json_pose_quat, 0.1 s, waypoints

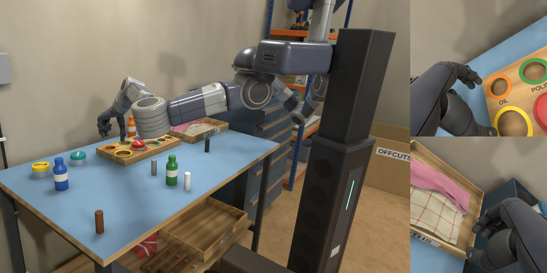R 594 -157 168, 14 -1 -99, 96 23 13, 24, tips 15 27 124, 21 66 125, 4 66 125, -12 67 122, -27 69 109. L 551 460 96, 0 0 -100, -89 -46 0, 74, tips 15 -2 125, 24 -91 126, 6 -91 125, -10 -40 66, -22 -39 60. Base. Camera -520 827 501, 75 -57 -33, -59 -81 7
{"right": {"position": [0.594, -0.157, 0.168], "rotation": [0.056, 0.618, 0.783, 0.041], "gripper": 0.024, "thumb": [0.015, 0.027, 0.124], "index": [0.021, 0.066, 0.125], "middle": [0.004, 0.066, 0.125], "ring": [-0.012, 0.067, 0.122], "little": [-0.027, 0.069, 0.109]}, "left": {"position": [0.551, 0.460, 0.096], "rotation": [0.002, 0.854, -0.520, 0.000], "gripper": 0.074, "thumb": [0.015, -0.002, 0.125], "index": [0.024, -0.091, 0.126], "middle": [0.006, -0.091, 0.125], "ring": [-0.010, -0.040, 0.066], "little": [-0.022, -0.039, 0.060]}, "base": [0.000, 0.000, 0.000]}

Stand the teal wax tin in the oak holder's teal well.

{"right": {"position": [0.594, -0.158, 0.167], "rotation": [0.060, 0.617, 0.783, 0.044], "gripper": 0.023}, "left": {"position": [0.563, 0.546, 0.096], "rotation": [0.000, 0.869, -0.494, -0.002], "thumb": [0.015, -0.002, 0.124], "index": [0.023, -0.091, 0.126], "middle": [0.006, -0.092, 0.125], "little": [-0.021, -0.039, 0.060]}}
